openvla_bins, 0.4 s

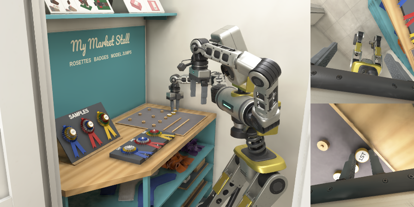R 133 38 2210, 0 96 27, 85 -14 51, 31. L 176 -25 1334, 0 96 28, -24 -27 93, 110. Base. Camera 1533, 0 -96 -27

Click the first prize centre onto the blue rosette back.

117 98 89 128 136 131 0 128 128 128 128 128 128 255 128 128 128
